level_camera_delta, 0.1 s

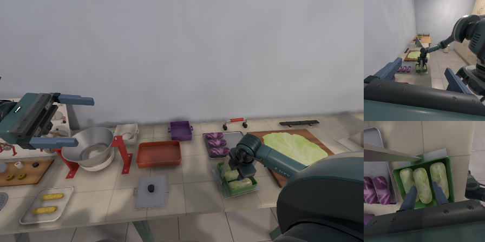R 236 568 365, 8 98 16, 24 13 -96, 41. L -233 208 270, 98 15 12, 9 22 -97, 110. Base. Head -25 38. Camera 626, 0 62 79, 100 0 0

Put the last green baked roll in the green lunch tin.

R499500501500500500497 L500500500 B500500500
